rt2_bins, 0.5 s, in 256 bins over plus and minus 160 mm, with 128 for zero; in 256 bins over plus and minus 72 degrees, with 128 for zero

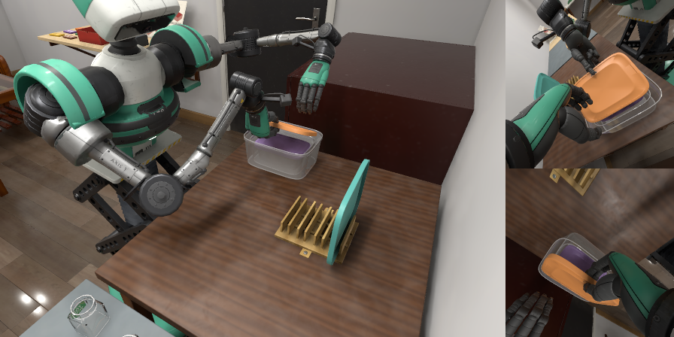R 371 235 975, 1 93 -36, 1 -36 -93, 0, tips 14 41 124, 23 54 125, 6 53 125, -10 43 56, -22 42 51. L 417 364 995, 0 0 -100, 2 100 0, 50, tips 15 -14 125, 21 -79 125, 4 -80 125, -12 -80 122, -28 -82 110. Base. Camera 740 -557 1427, -40 71 -58, 87 49 0

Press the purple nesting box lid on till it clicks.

0 128 141 114 129 127 128 255 128 128 128 128 128 128 128 128 128 128 128 128 128 128 128 128 128 128 128 128 128 120 128 128 128 128 128 128 128 128 128 128 128 128 128 128 128 128 128 128
